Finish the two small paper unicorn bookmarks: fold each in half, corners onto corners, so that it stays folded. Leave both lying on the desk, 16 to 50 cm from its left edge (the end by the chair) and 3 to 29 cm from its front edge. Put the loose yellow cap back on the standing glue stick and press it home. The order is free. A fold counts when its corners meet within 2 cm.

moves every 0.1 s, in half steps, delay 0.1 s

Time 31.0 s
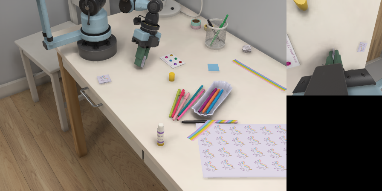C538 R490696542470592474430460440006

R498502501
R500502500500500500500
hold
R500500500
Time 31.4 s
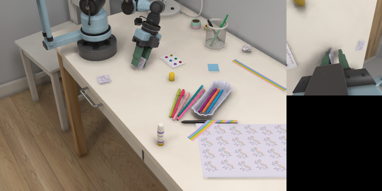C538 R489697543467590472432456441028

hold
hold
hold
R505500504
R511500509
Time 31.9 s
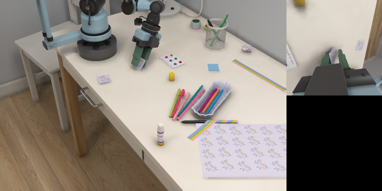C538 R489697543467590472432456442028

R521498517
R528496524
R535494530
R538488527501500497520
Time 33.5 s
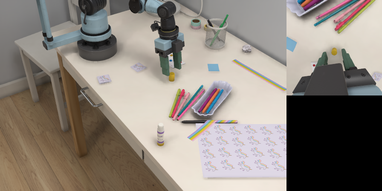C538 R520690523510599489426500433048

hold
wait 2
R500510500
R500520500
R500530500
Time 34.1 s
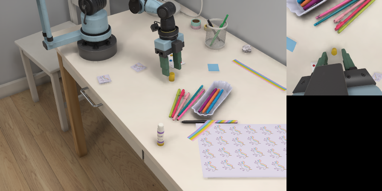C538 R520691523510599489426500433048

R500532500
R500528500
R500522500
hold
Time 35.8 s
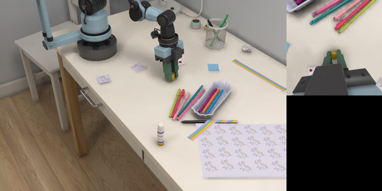C538 R520698523510599489426500433020

R497448481
R492424457
R489420435
R487422412
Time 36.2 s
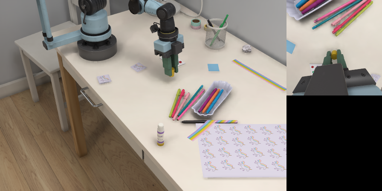C538 R519688518510599489426500433020

R485434399
R482448389
R483460386
R481470383498502501500
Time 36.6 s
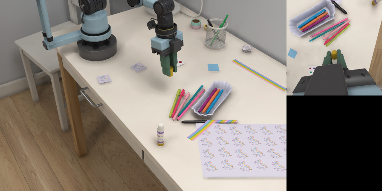C538 R516676499510599490426500433020

R481478380
R481486380
R480492378
R481496380499502498500
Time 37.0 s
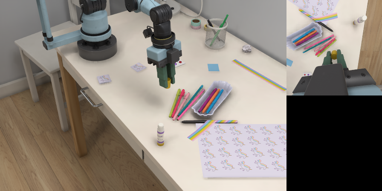C538 R513672477509599490426500433020

R480502378
R481508380
R482516384
R485518406
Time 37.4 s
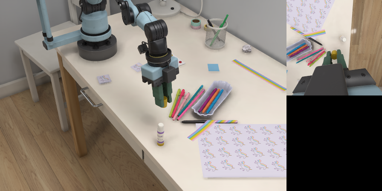C538 R509673454510599490425501434020

R489518430
R495512465
hold
R501502497
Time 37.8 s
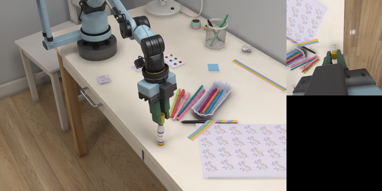C538 R508675443510599489425500434020

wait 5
R501502502
R499504503
R498508504
R499510503
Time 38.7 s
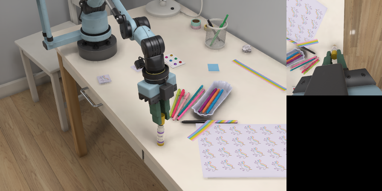C538 R508676443510599489425500434020

R500514500
R500514500
R500514500
R500512500
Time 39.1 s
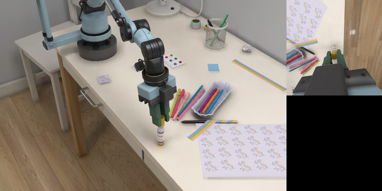C538 R508678443510599489425500434020

R500514500
R500514500
R500514500
R500512500
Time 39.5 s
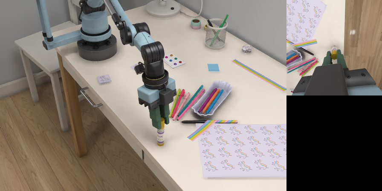C538 R507681443510599489425500434020

R500510500
R500508500
R500508500
R500508500
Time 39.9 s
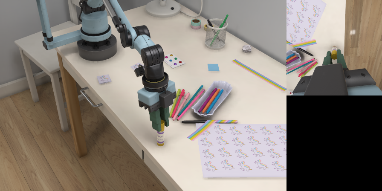C538 R507683443510599489425500434020

R500510500
hold
R500510500
R500500500
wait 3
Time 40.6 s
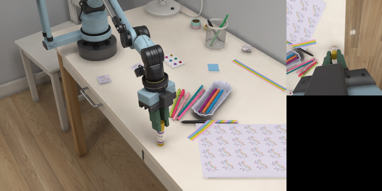C538 R507683443510599489425500434020

hold
hold
R500500500500500500526
hold
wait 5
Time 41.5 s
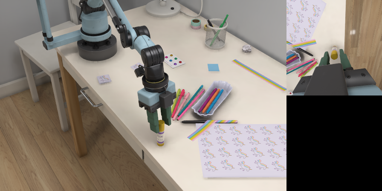C538 R507683443510599489425500434043

hold
R498488501
R497464502
R495434506
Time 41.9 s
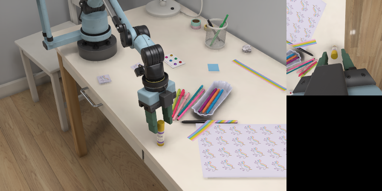C538 R507682443510599489425500434046

R493406507
R493400507
R495414506
R496444505
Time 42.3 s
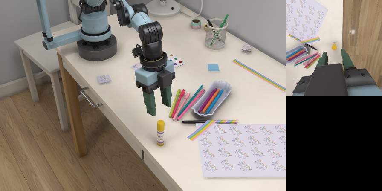C538 R506665444510599489425500434046

R498472501
hold
R500500500
hold
hold
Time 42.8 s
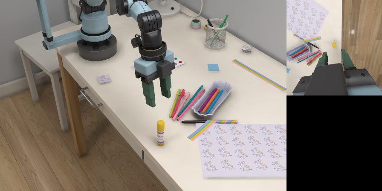C538 R506660445510599489425500434046

hold
hold
hold
hold
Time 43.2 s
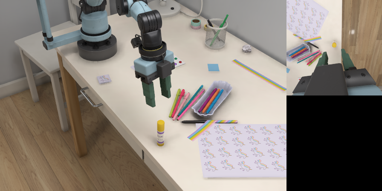C538 R506660445510599489425500434046

hold
hold
hold
hold
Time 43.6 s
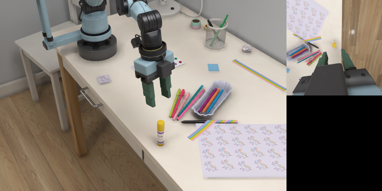C538 R506660445510599489425500434046

done
